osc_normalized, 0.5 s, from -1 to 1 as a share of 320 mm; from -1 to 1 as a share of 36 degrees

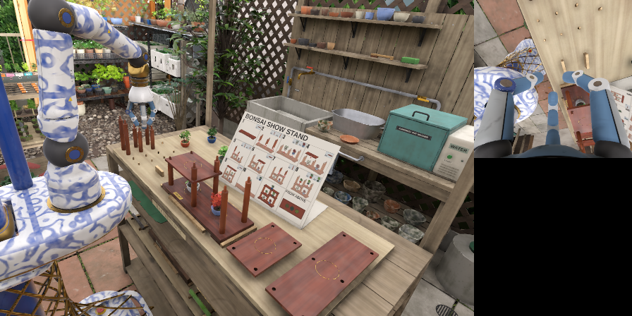R 356 168 226, 1 0 -100, 68 -73 1, 36, tips 0 -26 147, 23 13 147, -22 13 147. Base. Camera -54 -847 640, 60 66 -46, 77 -64 8

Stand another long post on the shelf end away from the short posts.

[-0.034, 0.410, -0.007, -0.012, -0.001, 0.055, 0.48, 0.000, 0.000, 0.000, 0.000, 0.000, 0.000, 0.000, 0.000, 0.000, 0.000, 0.000, 0.000]
